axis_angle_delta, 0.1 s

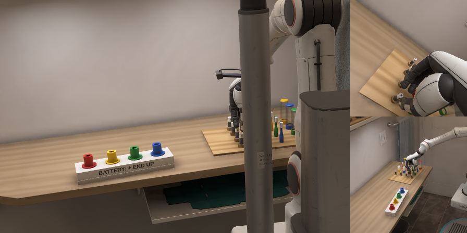R 608 79 89, -1 1 -100, 100 9 0, 20, tips 21 46 177, 34 87 178, 9 88 178, -14 57 93, -30 56 84. Camera -913 320 639, 95 -2 -31, -4 -100 -8

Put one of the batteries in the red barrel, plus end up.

position: 0.0 0.0 -0.3; rotation: -0.92 -0.39 -0.01 0.1; gripper: 2.0; thumb: 0.0 0.0 0.0; index: 0.0 0.0 -0.1; middle: 0.0 0.0 0.0; ring: 0.0 0.0 0.0; little: 0.0 0.0 0.0
